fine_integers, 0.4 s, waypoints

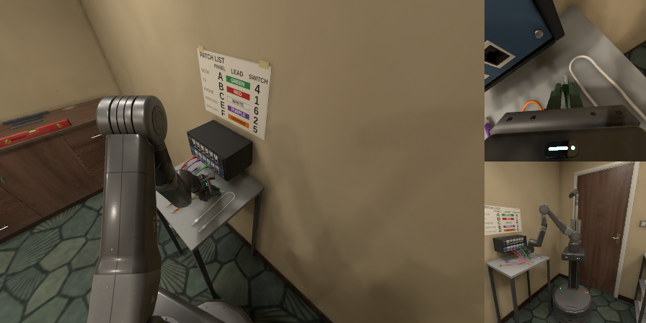R 185 -547 22, -33 -55 -77, -67 71 -22, 15. Base. Head -67 42. Camera -138 -80 718, 29 -69 -67, -92 -38 0
18507,-54689,2223,8493,-24006,5875,1459,0,0,0,-11772,7319

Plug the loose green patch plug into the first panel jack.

18850,-54878,1514,9276,-23323,3232,1349,6,6,5,-11769,7319
